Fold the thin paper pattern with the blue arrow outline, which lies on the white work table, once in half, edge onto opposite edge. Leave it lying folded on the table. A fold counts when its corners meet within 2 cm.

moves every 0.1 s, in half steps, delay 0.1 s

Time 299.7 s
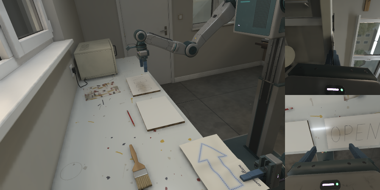C527 R490597543500600500477500597110e572576562 L568640356403500477497401511002e690597409

L499476503482500496500
L497468504474500494500
L496468505468500492500
L493470504466500491500
L491474505464500492500
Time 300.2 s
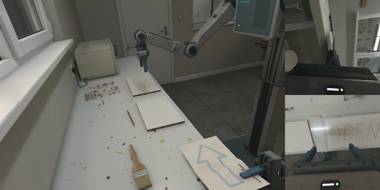C527 R490597543500600500477500597110e572576562 L567636356403501477494403523002e692596408

L488476504464500492500
L486478503464500492500
L486480503464500492500
L484482504464500492500
L485482506464500492500
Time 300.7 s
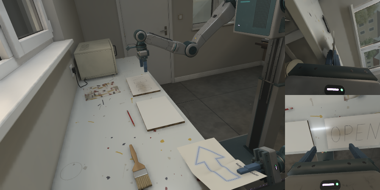C527 R490597543500600500477500597110e572576562 L564632356403500477488413548002e692596407

L483482507464500492500
L483482507463500490500
L483484507463500490500
L484484509463500490500
L484486509464500492500
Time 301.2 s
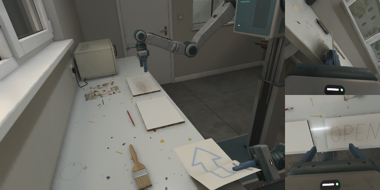C527 R490597543500600500477500597110e572576562 L561629357403500477484427567002e690596407

L487486509464500492500
L487486509464500492500
L487486509466500491500
L487486509466500491500
L487486509464500492500
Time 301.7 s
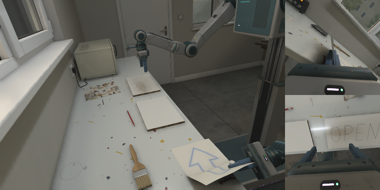C527 R490597543500600500477500597110e572576562 L558627358403500477480447583002e688597407

L487488509463500490500
L488488511463500490500
L490490510463500490500
L490490510464500492500
L490490510464500492500
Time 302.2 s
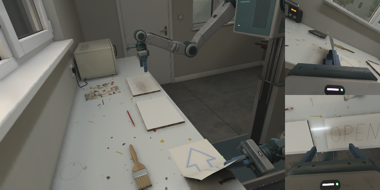C527 R490597543500600500477500597110e572576562 L555625359403500477478470593002e687597408

L490490510464500492500
L491492512464500492500
L491492512463500490500
L492492511466500491500
L494492510471500493500
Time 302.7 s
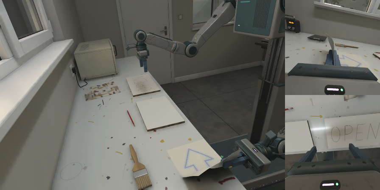C527 R490597543500600500477500597110e572576562 L552624361403500477477496597002e685598409

L496494509479502495500
hold
L500496504495500498500
hold
hold
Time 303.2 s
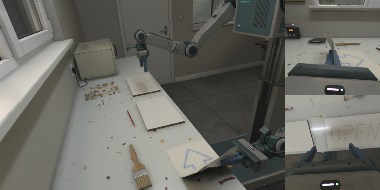C527 R490597543500600500477500597110e572576562 L551624362403500477477510597002e685598410

hold
hold
L502494504492500498500
L501494506485500497500
L500494509475500495500
L501496511469500494500
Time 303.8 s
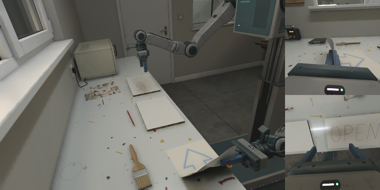C527 R490597543500600500477500597110e572576562 L551624363403500477477517596002e685598410

L500496513464500492500
L500496513463500490500
L499496514463500490500
L499496514463500490500
L500498516461498491500
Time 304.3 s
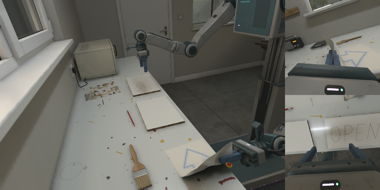C527 R490597543500600500477500597110e572576562 L551624365403500477479541589002e685599411

L498498517461498491500
L499500519461498491500
L499500519463500490500
L499500519463500490500
L499500519463500490500
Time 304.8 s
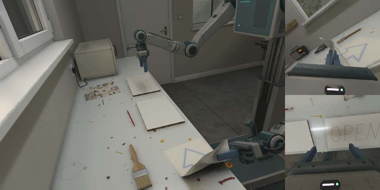C527 R490597543500600500477500597110e572576562 L550624368403500476481562576002e685600413

L497502520463498490500
L498504522463498490500
L496504522463498490500
L497504524462498489500
L495504525462498489500
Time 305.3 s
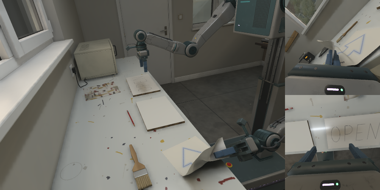C527 R490597543500600500477500597110e572576562 L549625371403500475485580558002e684602416

L496504527462500489500
L496506527463500490500
L495506528463500490500
L496506530463500490500
L494506531463500490500
